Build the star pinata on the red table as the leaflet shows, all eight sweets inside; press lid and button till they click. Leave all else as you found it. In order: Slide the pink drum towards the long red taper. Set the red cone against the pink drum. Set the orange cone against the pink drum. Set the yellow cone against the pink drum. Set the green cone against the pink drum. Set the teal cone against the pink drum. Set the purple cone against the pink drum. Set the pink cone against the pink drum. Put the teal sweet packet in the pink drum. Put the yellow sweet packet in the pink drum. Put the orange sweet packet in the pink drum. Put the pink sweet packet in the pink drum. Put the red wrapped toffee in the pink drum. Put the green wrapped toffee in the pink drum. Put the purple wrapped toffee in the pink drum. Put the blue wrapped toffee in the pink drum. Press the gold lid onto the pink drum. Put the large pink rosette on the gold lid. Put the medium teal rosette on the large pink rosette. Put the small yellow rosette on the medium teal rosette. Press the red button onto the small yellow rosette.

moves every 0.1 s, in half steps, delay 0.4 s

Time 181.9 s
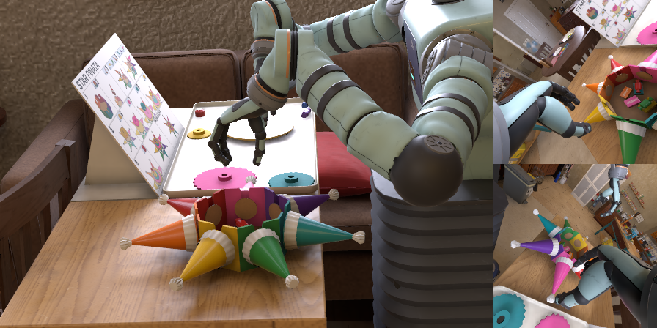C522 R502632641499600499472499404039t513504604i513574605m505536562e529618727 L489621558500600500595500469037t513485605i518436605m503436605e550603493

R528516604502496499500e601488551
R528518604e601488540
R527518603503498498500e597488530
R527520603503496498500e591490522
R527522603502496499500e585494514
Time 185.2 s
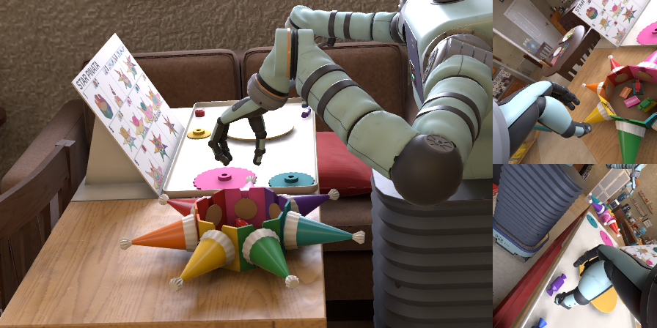C522 R527663762500600500483500402039t513504604i513574605m505536562e593619754 L489621558500600500595500469037t513485605i518436605m503436605e550603493

R502512499t500504500i500495500
Rt500504500i500498500
R502498499i500496500
Rt501509499i501491499m500500498
Rt501514498i501486498m500500497
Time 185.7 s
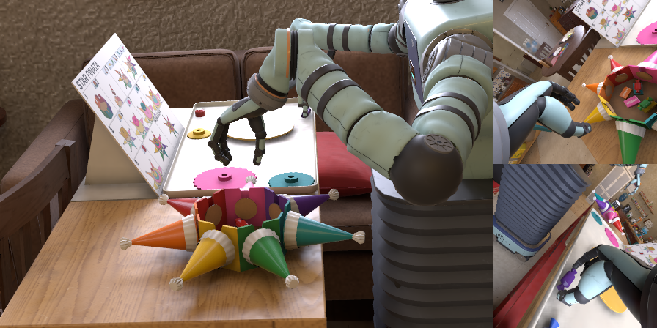C522 R527672762500600500484500401030t512510604i513568605m505536562e591625751 L489621559500600500595500469037t513485605i518436605m503436605e550603493

hold
Rt501514498i501485497m500500497
Rm500500497
R502494496i502485498
R500470483m500500497
R497444468
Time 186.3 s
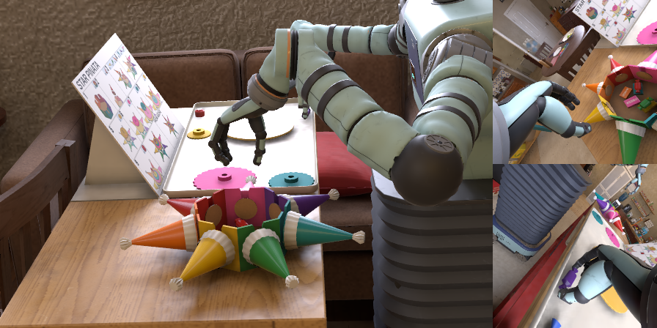C522 R527673762500600500484500401027t513512604i513566605m505536560e591626751 L489621558500600500595500469037t513485605i518436605m503436605e550603493

R492438440
R490440415m500500498
R486446403499502498500
R482452400497506499500e498498501
R481456399498510501500m500501499e493502500
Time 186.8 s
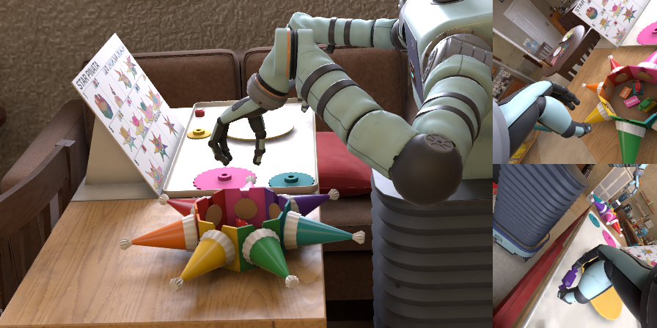C522 R526665757500600501484501401027t513512604i513565605m505536555e593623752 L489621559500600500595500469037t513485605i518436605m503436605e550603493

R480458397498512501500e486502500
R479462396497514499500e477502502
R479466396496514501500e470502502
R478468394497516502500e461502500
R476468395498516501500e451500500
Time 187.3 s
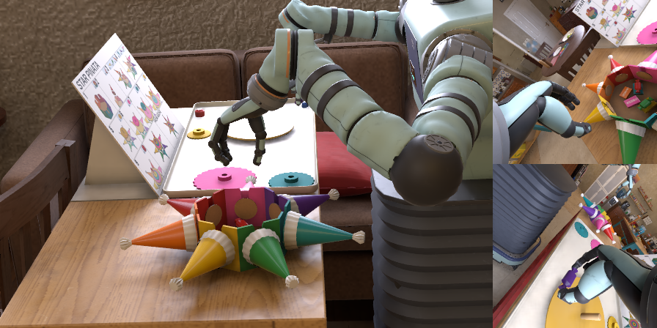C522 R521652731500600502478502402027t513512604i513565605m505537553e595619753 L489621558500600500595500469037t513485605i518436605m503436605e550603493

R476472395498516501500e440500498
R475476393497518502500e431502495
R474478392497518502500e419504488
R475478393497518502500e410508479
R475480393497518502500e402512468
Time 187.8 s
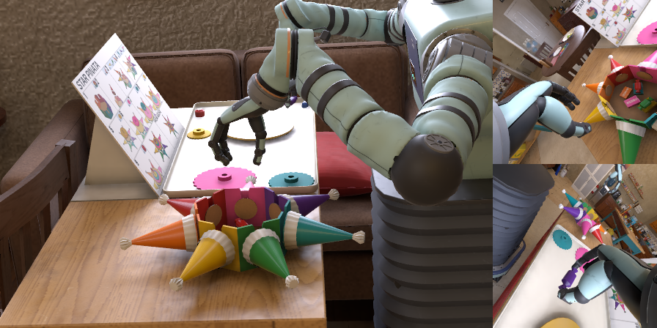C522 R515644703501600502465502406027t513512604i513565605m505537553e585618754 L489621558500600500595500469037t513485605i518436605m503436605e550602493

R475484391498518501500e394514456
R475488391498518501500e392516443
R475490391497518502500e396516434
R475492391497518502500e399514421
R474494392498516501500e405510412
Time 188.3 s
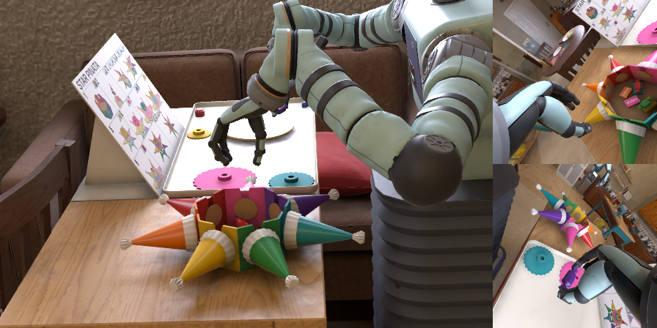C522 R507640674501600501450501414027t513512604i513565605m505537553e562619750 L489621558500600500595500469037t513485605i518436605m503436605e550602493

R474498392498516501500e417508404
R476502392499516503500e426508400
R476504392499516503500e438508397
R476508392498514501500e450508396
R478512394497514502500e462508395
